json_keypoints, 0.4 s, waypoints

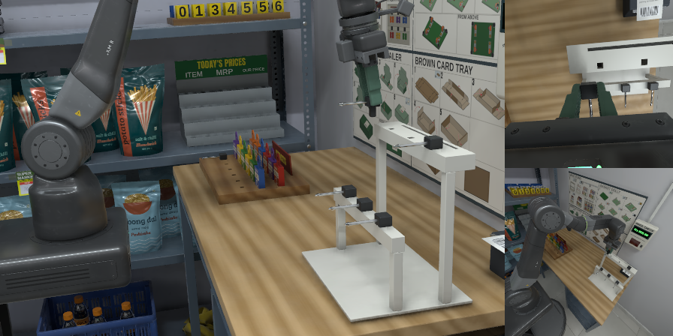R 642 -182 313, 17 0 -99, -1 -100 0, 23. Base. Camera 200 -1248 504, 19 95 -27, 98 -21 -6
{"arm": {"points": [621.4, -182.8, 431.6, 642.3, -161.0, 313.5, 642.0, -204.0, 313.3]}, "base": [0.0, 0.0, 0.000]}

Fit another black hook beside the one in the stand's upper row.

{"arm": {"points": [643.6, -272.2, 430.2, 664.6, -262.3, 312.0, 664.4, -282.4, 312.0]}}
